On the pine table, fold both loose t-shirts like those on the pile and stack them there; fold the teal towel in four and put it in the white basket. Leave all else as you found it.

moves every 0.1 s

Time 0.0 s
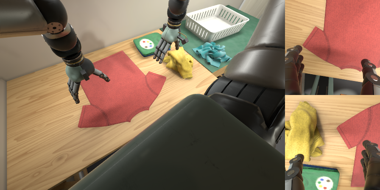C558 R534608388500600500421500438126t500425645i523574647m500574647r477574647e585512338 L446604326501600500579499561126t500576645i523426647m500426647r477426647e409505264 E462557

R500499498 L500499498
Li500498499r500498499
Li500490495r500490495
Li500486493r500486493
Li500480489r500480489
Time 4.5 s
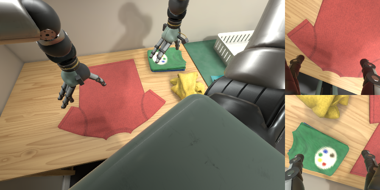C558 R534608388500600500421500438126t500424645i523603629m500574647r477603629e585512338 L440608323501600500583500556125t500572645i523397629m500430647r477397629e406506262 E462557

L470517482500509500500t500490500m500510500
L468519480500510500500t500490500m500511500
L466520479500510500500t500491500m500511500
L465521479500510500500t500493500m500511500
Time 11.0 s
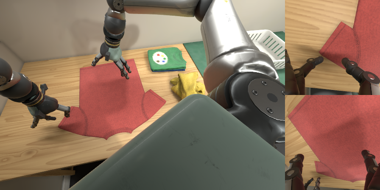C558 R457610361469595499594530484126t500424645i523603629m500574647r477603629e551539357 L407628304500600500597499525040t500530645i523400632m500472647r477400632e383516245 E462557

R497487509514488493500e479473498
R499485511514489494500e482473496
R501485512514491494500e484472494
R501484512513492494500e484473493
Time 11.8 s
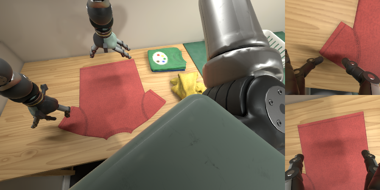C558 R457598372485594529598511518126t500424645i523603629m500574647r477603629e540516353 L407628304501600500597499525040t500530645i523400632m500472647r477400632e383516245 E462557

R504487509508496496500e492485493
R503488508507497496500e492487494
R503489507506498497500e493490495
R503491505505498497500e495492496
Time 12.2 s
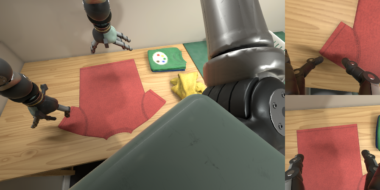C558 R459593377488592538597503523126t500424645i523603629m500574647r477603629e538510350 L407628304501600500597499525040t500530645i523400632m500472647r477400632e383516245 E462557

R503494503503499498500e496495497
R501496502502500499500
hold
hold
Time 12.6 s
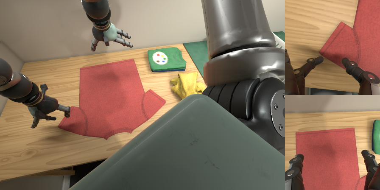C558 R459591378490591541597500524126t500424645i523603629m500574647r477603629e537508349 L407628304501600500597499525040t500530645i523400632m500472647r477400632e383516245 E462557

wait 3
R501499497
R501498497
hold
hold
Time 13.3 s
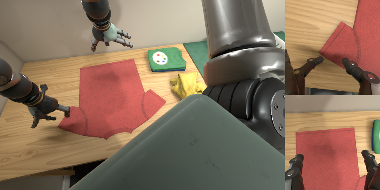C558 R460591378490591541597500524126t500424645i523603629m500574647r477603629e537508349 L407628304501600500597499525040t500530645i523400632m500472647r477400632e383516245 E462557

hold
R490507501t500503500m500498500e485496497 L500500499
R479514504t500506500m500494500e472498496 L500500499500501501500
R472517505499500499500t500506500m500495500e466505497 L499501499
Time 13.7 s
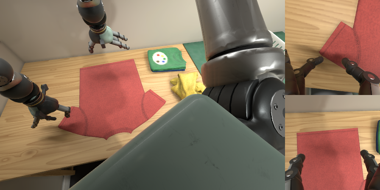C558 R455594379490591541597500524126t500427645i523603629m500571647r477603629e532507348 L407629304500600500597500524040t500530645i523400632m500472647r477400632e383516245 E462557

R469518505t500505500m500495500 L499501499500500501500
R467518505t500506500m500494500 L500501499
R465518505500500500500t500508500m500492500
R463520506t500509500m500490500 L501501499500500501500
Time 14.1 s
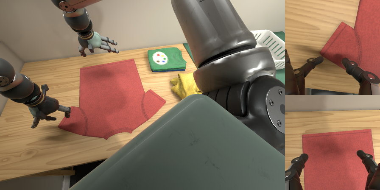C558 R438604382492592539597499524108t500436646i523603629m500561647r477603629e516513346 L407629304499600500597501524040t500530645i523400632m500472647r477400632e383516246 E462557

R461522506500500500500t500508499m500490499 L500501499
R461523507500500499500t500507499m500489499 L500501499
R461524507t500506500m500489500 L500501499500500501500
R465524506500499500500t500506500m500489500 L500502499
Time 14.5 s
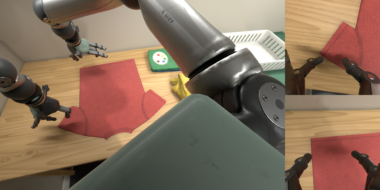C558 R421615386493592538597497524087t500444645i523603629m500549646r477603629e497523341 L407630304497600500597502524040t500530645i523400632m500472647r477400632e384516246 E462557

R471525506499500500500t500507500m500489500 L500502499499500501500
R476526507t500508500m500488500 L500502499
R480526506500500500500t500509500m500488500 L500503500
R486526505t500509500m500488500 L500506500
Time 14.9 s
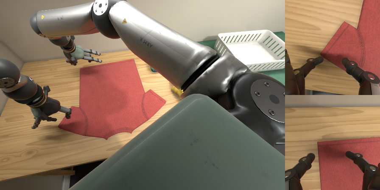C558 R411627389494593537597497524066t500452645i523603629m500535647r477603629e482537332 L406632304497600499597503524040t500530645i523400632m500472647r477400632e384517247 E462557

R491527504t500509500m500495500 L500510499e496514503
R494529504t500509500m500495500e479544476 L500515499500500501500e494522503
R496527503t500509500m500497500e480547472 L500518499
R499516501t500510500e487530480 L500512499
